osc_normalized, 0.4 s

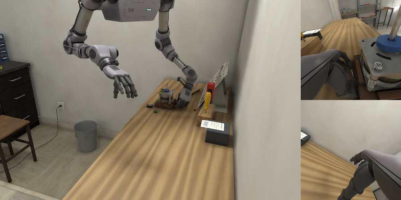R 323 -291 287, 35 -8 -93, 93 13 34, 96, tips 15 -12 123, 26 105 124, 5 106 125, -16 106 122, -40 102 103. L 164 255 6, -36 -25 -90, -68 73 6, 21, tips 15 -22 108, 23 -72 109, 5 -44 75, -11 -40 66, -27 -38 60. Base. Camera 1026 -805 658, -66 63 -41, 68 73 3

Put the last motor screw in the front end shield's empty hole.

[0.000, 0.000, 0.000, 0.000, 0.000, 0.000, -1.00, 0.000, 0.000, 0.000, 0.000, 0.000, 0.000, 0.000, 0.000, 0.000, 0.000, 0.000, 0.000, 0.000, 0.000, 0.000, -0.014, -0.011, -0.040, 0.000, 0.000, 0.000, 0.55, 0.000, 0.000, 0.000, 0.000, 0.000, 0.000, 0.000, 0.000, 0.000, 0.000, 0.000, 0.000, 0.000, 0.000, 0.000, 0.000, 0.000, 0.000]
